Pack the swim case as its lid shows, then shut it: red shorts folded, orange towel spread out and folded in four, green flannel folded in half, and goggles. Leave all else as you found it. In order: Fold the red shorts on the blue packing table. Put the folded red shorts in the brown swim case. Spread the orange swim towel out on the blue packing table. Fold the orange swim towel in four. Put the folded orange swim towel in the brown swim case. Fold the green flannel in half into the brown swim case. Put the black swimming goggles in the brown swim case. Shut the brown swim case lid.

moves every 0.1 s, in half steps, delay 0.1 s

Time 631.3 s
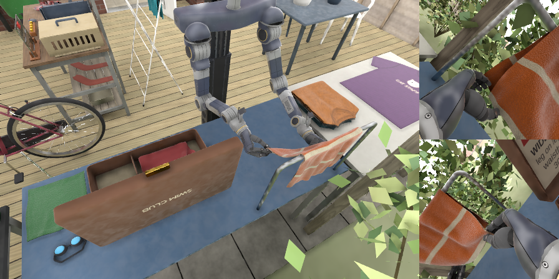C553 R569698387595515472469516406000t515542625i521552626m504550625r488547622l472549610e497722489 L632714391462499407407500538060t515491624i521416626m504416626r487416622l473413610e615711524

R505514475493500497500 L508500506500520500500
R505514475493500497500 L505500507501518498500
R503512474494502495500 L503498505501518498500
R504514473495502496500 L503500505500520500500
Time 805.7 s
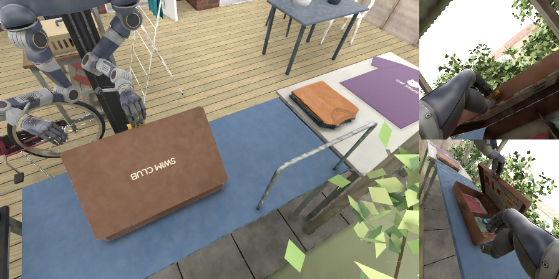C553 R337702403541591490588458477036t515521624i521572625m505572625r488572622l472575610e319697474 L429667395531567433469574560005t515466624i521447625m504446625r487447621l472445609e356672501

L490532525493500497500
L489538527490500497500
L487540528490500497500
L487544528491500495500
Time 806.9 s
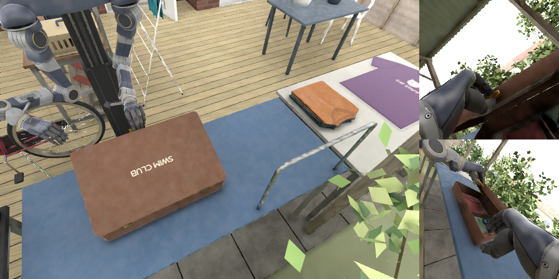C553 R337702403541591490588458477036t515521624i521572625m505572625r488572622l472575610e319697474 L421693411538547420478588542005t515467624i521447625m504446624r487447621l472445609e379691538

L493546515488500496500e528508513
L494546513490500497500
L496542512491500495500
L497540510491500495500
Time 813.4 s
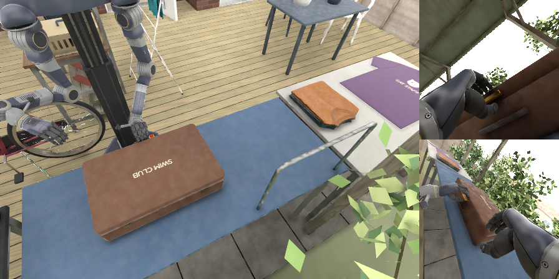C553 R337702403541591490588458477036t515521624i521572625m505572625r488572622l472575610e319697474 L418724418542520412491598518036t515479624i521428625m504428625r487427621l472425609e411697529

hold
Lm500493503
hold
Lm500493503
hold
L501498498
L497492500500500503500
L497492510502500504500m500492502e428498532
L495496522503500503500m500502499
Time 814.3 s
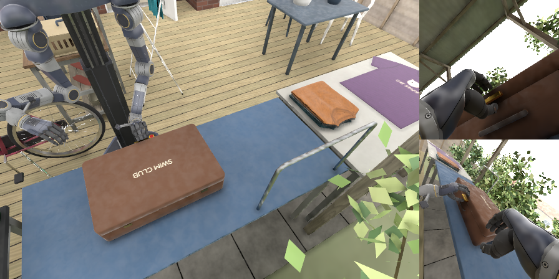C553 R338703402541591490588458477036t515521624i521572625m505572625r488572622l472575610e319697474 L418723418542521412489598518040t515479624i521428625m504422627r487427621l472425609e404697532

L490498528m500505498
L491494526m500506498
L492494522500500500500
L496498515
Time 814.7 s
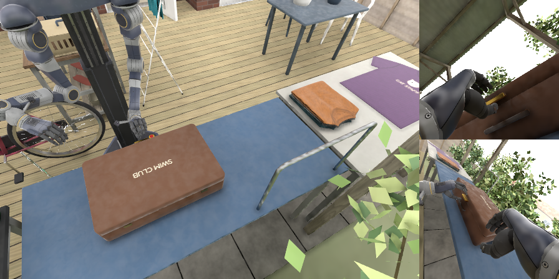C553 R337702403541591490588458477036t515521624i521572625m505572625r488572622l472575610e319697474 L415723423542523412489597520037t515479624i521428625m504427625r487427621l472425609e393695538

hold
hold
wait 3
L502498501
hold
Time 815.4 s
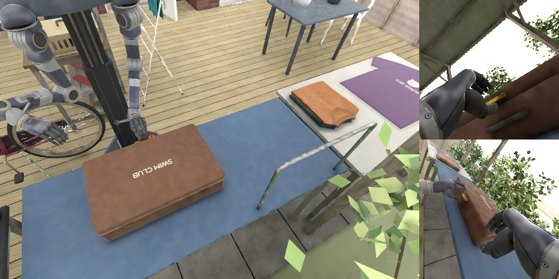C553 R338702403541591490588458477036t515521624i521572625m505572625r488572622l472575610e319697474 L415723424542523412489597520037t515479624i521428625m504428625r487427621l472425609e393695538

hold
hold
Rt500492500i500508500m499509500r499509500l500508500 L490492515503500500500t500509500i500491500m500491500r500491500l501493500
Rt500484500i500517500m499518500r499517500l501514500 L484484529506500502500t500517500i500482500m500482500r500484501l500483499
Rt500476500i500523500m500524500r500520501l501519497 L482482535507500503500t500524500i500476500m500476500r501482501l500478496
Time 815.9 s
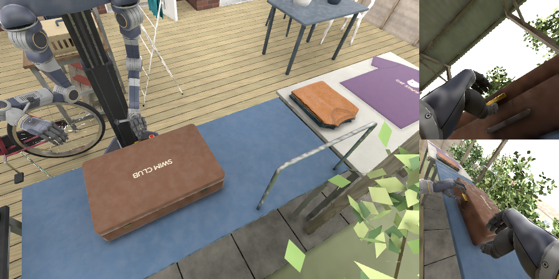C553 R338702402541591490588458477044t515517624i521577625m504576626r488577622l472579610e319697474 L414722426542525412489597522045t515483624i521423625m504423625r487423622l472421609e388693542

Rt501476500i500522500m500526500r500522500l501518494 L484482533506498502500t500525499i500475499m500475500r500475500l500478493
Rt500482498i500515499r500519499l499515493 L486484530506498502500m500483500r500483499
Ri500509498 L490484528507498503500r500489499
Rt500496499 L489484527507500503500r500495499
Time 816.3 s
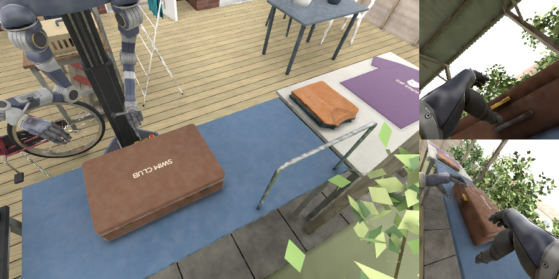C553 R337702403541591490588458477096t515490623i521603625m504605626r487604622l473600604e319697474 L411718432542530414486595527096t515511623i521395625m504395626r487397622l472396603e380688550

L488484524506500502500t500501500r500497500
L490484522506498502500
Rl500502499 L490482522506498502500
L491484521505500504500
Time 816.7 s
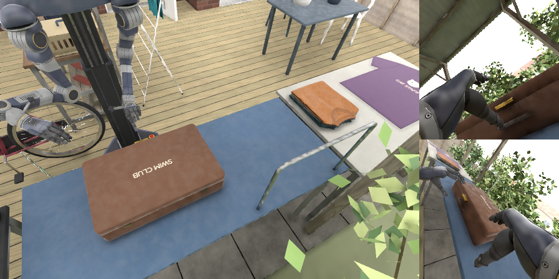C553 R337702403541591490588458477096t515488623i521602625m504606626r487607621l472603603e319697474 L408715437542536417484593532096t515512623i521396625m504394625r487393622l472396602e375684556

L492486519505500504500
L494484521506498502500
L494484521507498503500
L493486518506500502500
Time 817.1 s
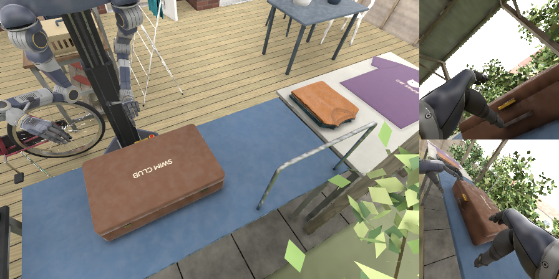C553 R337702403541591490588458477096t515488623i521602625m504606626r487607621l472604602e319697474 L407712442541541419482591537096t515512623i521396625m504394625r487393622l472396602e372679561

L495486516506500502500
L499486514506498502500
L499486514506498502500
L498492509503500503500
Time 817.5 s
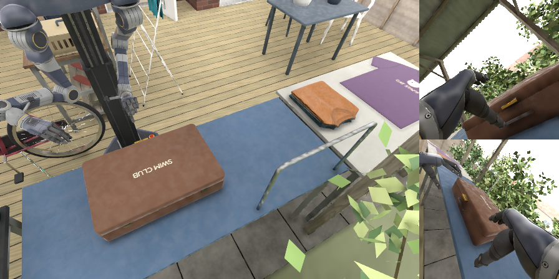C553 R337702403541591490588458477096t515488623i521602625m504606626r487607621l472604602e319697474 L406709445541546421480589541096t515512623i521396625m504394625r487393622l472396602e369674565

hold
hold
hold
hold
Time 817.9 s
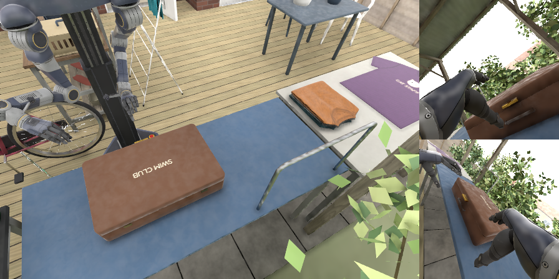C553 R337702403541591490588458477096t515488623i521602625m504606626r487607621l472604602e319697474 L405708446540547421479588542096t515512623i521396625m504394625r487393622l472396602e369674565

R502500501
hold
hold
hold
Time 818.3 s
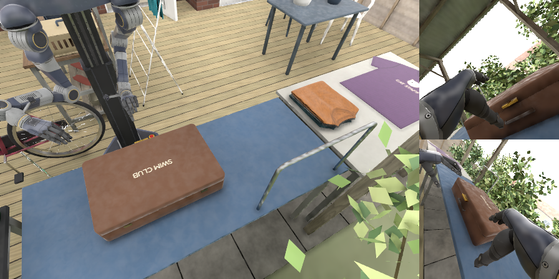C553 R338703403541591490588458477096t515488623i521602625m504606626r487607621l472604602e319697474 L405708446540547421479588542096t515512623i521396625m504394625r487393622l472396602e369674565

hold
